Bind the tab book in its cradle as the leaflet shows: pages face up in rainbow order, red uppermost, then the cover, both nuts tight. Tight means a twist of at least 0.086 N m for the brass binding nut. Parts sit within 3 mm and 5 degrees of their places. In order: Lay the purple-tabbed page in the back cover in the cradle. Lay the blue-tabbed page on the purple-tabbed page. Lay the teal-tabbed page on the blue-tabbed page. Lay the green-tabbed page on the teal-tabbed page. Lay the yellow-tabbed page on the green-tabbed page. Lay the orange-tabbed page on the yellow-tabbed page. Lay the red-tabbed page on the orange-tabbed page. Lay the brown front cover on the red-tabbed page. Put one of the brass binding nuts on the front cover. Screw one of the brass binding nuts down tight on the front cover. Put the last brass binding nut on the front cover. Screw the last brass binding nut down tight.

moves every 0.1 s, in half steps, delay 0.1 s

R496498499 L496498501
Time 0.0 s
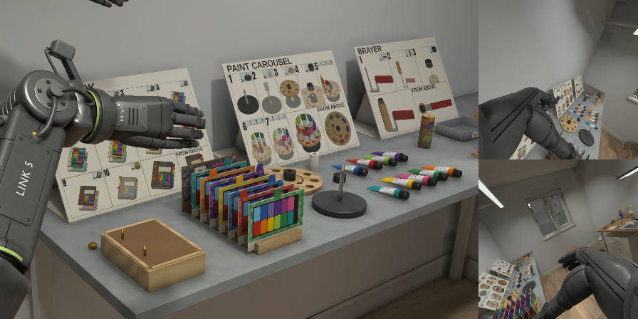C520 R477564466515539591599492487080t513490603i518589604m503590605r489590602l476588586e436591367 L449536562585553502502500400080t513510603i518411604m503410605r489410602l476412586e340528557

B500499501
B500497503
B500493505
B501490508
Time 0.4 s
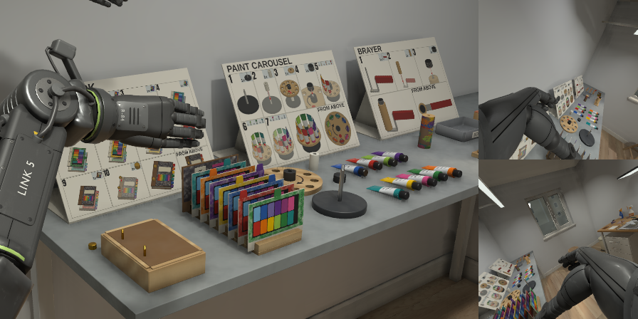C520 R477564466514540591599492488080t513490603i518589604m503590605r489590602l476588586e437591367 L448536562585553502503500400080t513510603i518411604m503410605r489410602l476412586e340528556

B501486511
B501483514
L499500498 B501480516
B501476519
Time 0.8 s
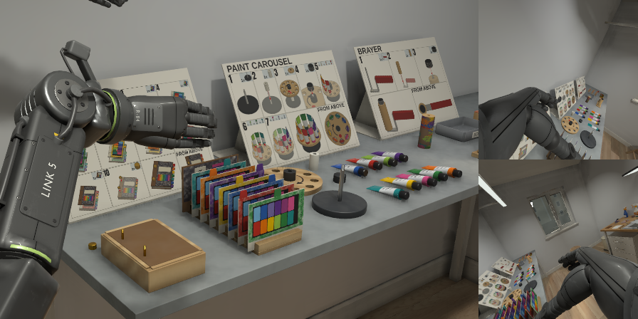C520 R481564466511540591599492492080t513490603i518589604m503590605r489590602l476588586e443591366 L449536562585553505506500400080t513510603i518411604m503410605r489410602l476412586e341528552

B502473522
B502470524
R500500500 B502467526
B503464529
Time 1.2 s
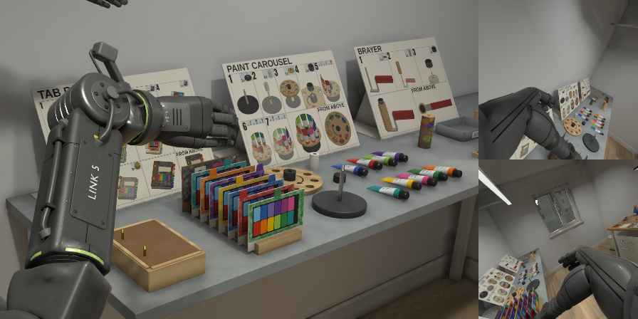C520 R488564467505540592600492498080t513490603i518589604m503590605r489590602l476588586e457591365 L450536560584553511513500401080t513510603i518411604m503410605r489410602l476412586e342528544

B503462531
B503459533
B503456536
B504453538
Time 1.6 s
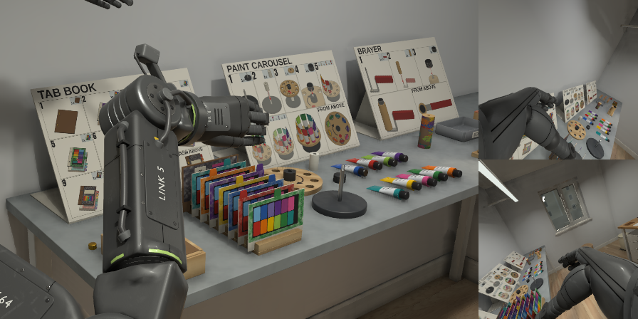C520 R498564470496540592599492508080t513490603i518589604m503590605r489590602l476588586e477591365 L451536559583553519523500403080t513510603i518411604m503410605r489410602l476412586e346528532

B504451540
B504448541
B504446543
B505444545
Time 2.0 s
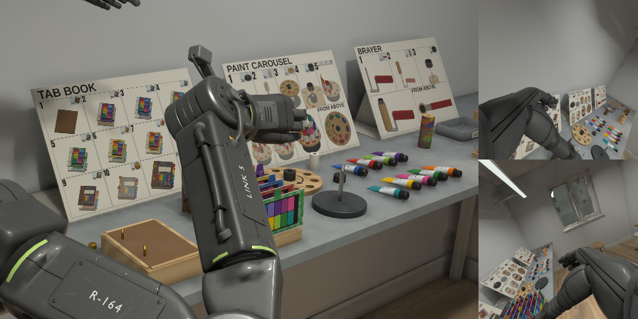C520 R511564475484540591598492520080t513490603i518589604m503590605r489590602l476588586e502591368 L453536557580553529535500406080t513510603i518411604m503410605r489410602l476412586e351528518

B505443547
B505441548
B505439549
B506437550
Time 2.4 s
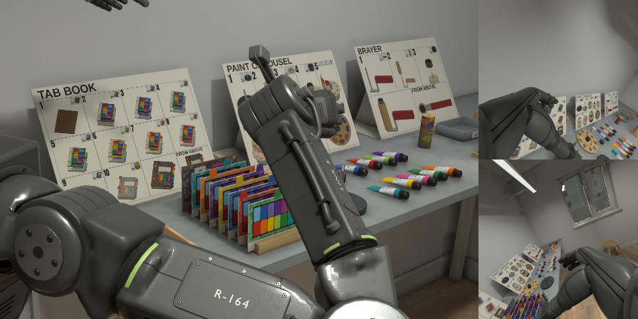C520 R523564481473540588594492533080t513490603i518589604m503590605r489590602l476588586e530591375 L455536555575553539546500411080t513510603i518411604m503410605r489410602l476412586e360528502

B506436552
B506435553
B506434553
B506433554
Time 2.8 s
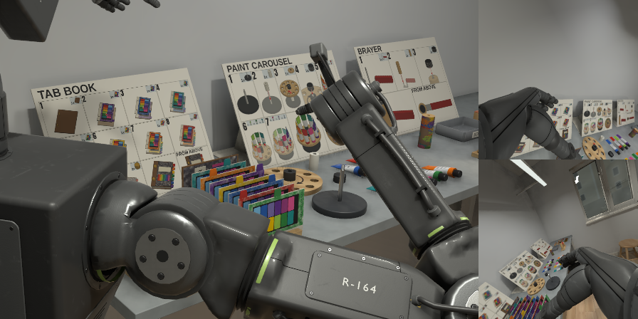C520 R539564492458539582587492549080t513490603i518589604m503590605r489590602l476588586e561591387 L459536553567553552561500421080t513510603i518411604m503410605r489410602l476412586e373528486

B506433555
B507432555
B507431555
B506431555
